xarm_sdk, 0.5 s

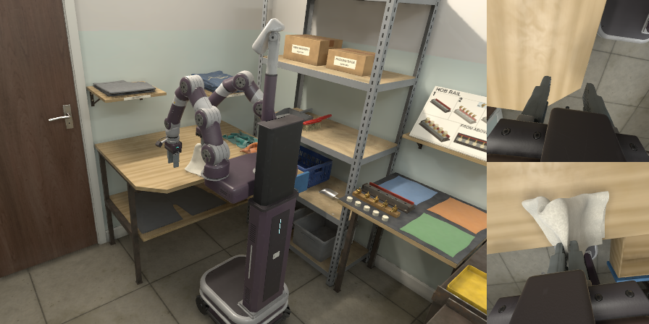R 406 -6 954, 1 0 -100, -1 -100 0, 8. L 392 210 920, 1 0 -100, -100 6 -1, 50. Base. Camera -1065 1080 1744, 66 -62 -43, -66 -74 6
right.set_servo_cartesian([405.7, -5.8, 954.1, -179.9, -0.3, -0.6])
right.set_gripper_position(76)
left.set_servo_cartesian([391.8, 209.8, 920.1, -179.7, 0.1, -93.4])
left.set_gripper_position(456)
base.move(0.0, 0.0, 0.0)

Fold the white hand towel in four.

right.set_servo_cartesian([401.1, -10.7, 1008.1, -180.0, -0.1, -0.7])
right.set_gripper_position(41)
left.set_servo_cartesian([391.9, 209.9, 920.0, -179.7, 0.2, -93.4])
